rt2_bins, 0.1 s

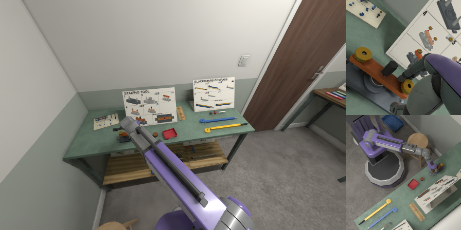R 655 335 876, 1 0 -100, 100 0 1, 47, tips 15 20 122, 24 76 123, 7 87 124, -9 30 74, -18 31 65. Base. Head -10 41. Camera 40 158 1544, 74 -13 -66, -17 -98 0

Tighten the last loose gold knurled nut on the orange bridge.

0 127 120 128 128 128 128 161 128 128 128 128 128 128 128 126 127 128 128 129 128 128 128 128 128 128 128 128
